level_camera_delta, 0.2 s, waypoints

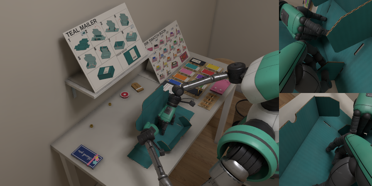R 140 1096 993, -1 100 -1, -60 -1 -80, 56, tips 15 -3 124, 14 93 125, 7 44 73, -10 41 65, -21 39 59. L 27 1076 916, -35 86 38, -64 8 -77, 0, tips 17 -38 105, 19 -53 108, 6 -44 63, -10 -42 57, -22 -41 52. Base. Camera 1112, -1 64 76, 100 1 0

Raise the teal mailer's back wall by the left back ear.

R502517502500500498497t499503500i501500500m500500500l500500500 L500514501500500500500t503490495i502511493m500500500r500499499l500499499 B500500500
